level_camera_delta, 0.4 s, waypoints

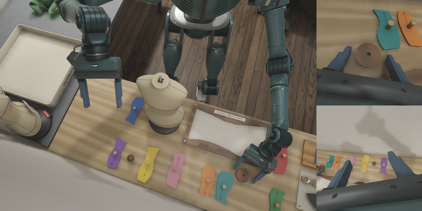R -184 524 204, -2 67 -75, -100 0 2, 79. L 300 917 34, -44 71 -55, -79 -1 62, 76. Base. Camera 940, -6 94 34, 100 6 0

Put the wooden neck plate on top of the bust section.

R500500500 L495508494500500500500 B500500500
